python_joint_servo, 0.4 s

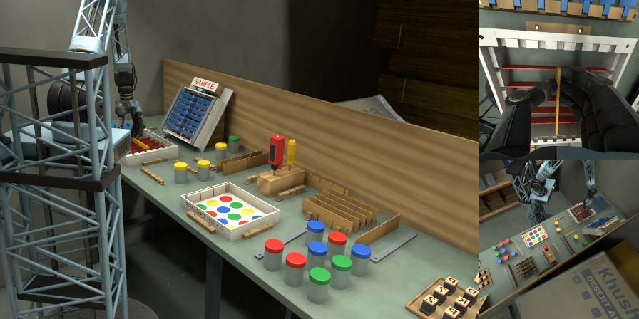R joints -3 36 4 118 -15 24 64, 638 57 63, 6 -5 -100, 73 -68 8, 0, tips 0 -14 176, 30 9 178, 0 9 178, -30 10 178. Torso joints 564. Base. Camera -1079 -597 672, 93 7 -37, 10 -99 6
arm.servo_j([-0.061, 0.623, 0.078, 2.068, -0.260, 0.411, 1.112])
arm.gripper.move(0.000)
arm.move_thumb(0.000, -0.014, 0.176)
arm.move_index(0.030, 0.009, 0.178)
arm.move_middle(0.000, 0.009, 0.178)
arm.move_ring(-0.030, 0.010, 0.178)
torso.move(0.564)
base.move(0.000, 0.000, 0.000)

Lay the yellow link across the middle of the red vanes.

arm.servo_j([-0.091, 0.640, 0.051, 2.064, -0.269, 0.396, 1.140])
arm.move_thumb(0.000, -0.001, 0.170)
arm.move_index(0.030, 0.002, 0.175)
arm.move_middle(0.000, 0.000, 0.174)
arm.move_ring(-0.030, 0.003, 0.175)
